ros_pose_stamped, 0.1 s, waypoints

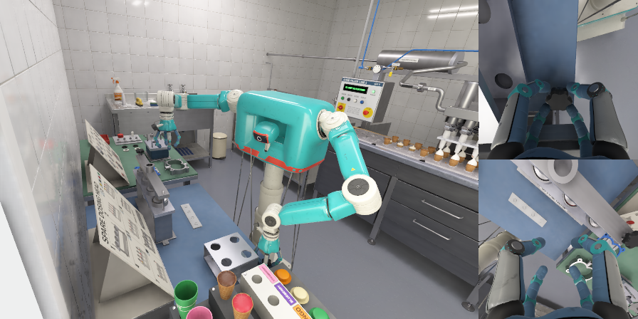R 422 -330 330, 1 0 -100, -33 -94 -1, 56, tips 0 -35 123, 35 0 123, 0 34 123, -34 0 123. L 350 263 24, -1 1 -100, -87 -50 0, 40, tips 0 26 123, 25 0 124, 0 -27 124, -27 0 123. Base. Camera 951 640 736, -67 -63 -39, -71 70 8
right_pose: {position: {x: 0.4221, y: -0.3303, z: 0.3295}, orientation: {x: -0.986, y: 0.166, z: -0.002, w: 0.003}}
right_gripper: {position: 0.0558}
right_thumb: {thumb_x: 0.0000, thumb_y: -0.0347, thumb_z: 0.1234}
right_index: {index_x: 0.0346, index_y: 0.0000, index_z: 0.1231}
right_middle: {middle_x: 0.0000, middle_y: 0.0345, middle_z: 0.1234}
right_ring: {ring_x: -0.0343, ring_y: 0.0000, ring_z: 0.1232}
left_pose: {position: {x: 0.3503, y: 0.2630, z: 0.0241}, orientation: {x: -0.866, y: 0.500, z: 0.004, w: 0.001}}
left_gripper: {position: 0.0395}
left_thumb: {thumb_x: 0.0000, thumb_y: 0.0262, thumb_z: 0.1232}
left_index: {index_x: 0.0253, index_y: 0.0000, index_z: 0.1238}
left_middle: {middle_x: 0.0000, middle_y: -0.0267, middle_z: 0.1235}
left_ring: {ring_x: -0.0274, ring_y: 0.0000, ring_z: 0.1233}
base: {forward: 0.0000, left: 0.0000, turn_left: 0.000}

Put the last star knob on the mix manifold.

right_pose: {position: {x: 0.4222, y: -0.3301, z: 0.3295}, orientation: {x: -0.986, y: 0.168, z: -0.002, w: 0.004}}
right_gripper: {position: 0.0562}
right_thumb: {thumb_x: 0.0000, thumb_y: -0.0346, thumb_z: 0.1234}
right_index: {index_x: 0.0347, index_y: 0.0000, index_z: 0.1230}
right_middle: {middle_x: 0.0000, middle_y: 0.0340, middle_z: 0.1235}
right_ring: {ring_x: -0.0350, ring_y: 0.0000, ring_z: 0.1232}
left_pose: {position: {x: 0.3504, y: 0.2630, z: 0.0248}, orientation: {x: -0.866, y: 0.500, z: 0.004, w: 0.001}}
left_gripper: {position: 0.0300}
left_thumb: {thumb_x: 0.0000, thumb_y: 0.0212, thumb_z: 0.1232}
left_index: {index_x: 0.0182, index_y: 0.0000, index_z: 0.1238}
left_middle: {middle_x: 0.0000, middle_y: -0.0207, middle_z: 0.1235}
left_ring: {ring_x: -0.0224, ring_y: 0.0000, ring_z: 0.1233}
base: {forward: 0.0002, left: 0.0000, turn_left: 0.000}
